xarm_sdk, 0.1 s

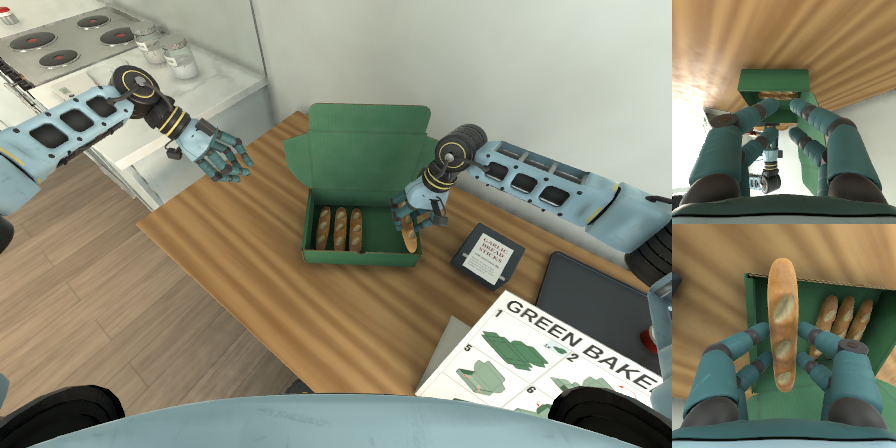R 488 -167 116, -1 21 -98, -6 98 21, 25, tips 19 -21 131, 19 20 130, -19 20 130, -19 -20 131. L 563 216 210, -3 -61 -79, 100 -4 0, 11, tips 19 14 131, 19 -14 131, -19 -14 131, -19 13 131. Base. Head 0 56. Camera 126 1 642, 56 0 -83, 0 -100 0
right.set_servo_cartesian([488.4, -167.2, 116.5, 167.8, 0.0, -176.4])
right.set_gripper_position(189)
right.move_thumb(18.5, -20.9, 130.7)
right.move_index(18.6, 20.2, 130.2)
right.move_middle(-18.6, 19.9, 130.2)
right.move_ring(-18.6, -19.6, 130.9)
left.set_servo_cartesian([562.6, 216.0, 210.1, 180.0, 37.9, 87.5])
left.set_gripper_position(85)
left.move_thumb(18.5, 13.8, 130.9)
left.move_index(18.6, -13.6, 131.5)
left.move_middle(-18.6, -13.9, 130.8)
left.move_ring(-18.6, 13.5, 130.8)
base.move(0.0, 0.0, 0.0)
head.move(0.1, 56.0)

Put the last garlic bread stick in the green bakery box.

right.set_servo_cartesian([513.8, -120.4, 109.9, 166.3, -0.1, -181.9])
right.set_gripper_position(76)
right.move_thumb(18.5, -17.7, 129.9)
right.move_index(18.6, 15.5, 129.4)
right.move_middle(-18.6, 14.3, 128.7)
right.move_ring(-18.6, -13.4, 129.3)
left.set_servo_cartesian([562.4, 216.4, 210.2, 180.0, 38.0, 87.5])
left.set_gripper_position(87)
left.move_thumb(18.5, 13.7, 131.2)
left.move_index(18.6, -13.5, 131.5)
left.move_middle(-18.6, -14.2, 131.2)
left.move_ring(-18.6, 14.0, 131.2)
base.move(0.0, 0.1, 0.0)
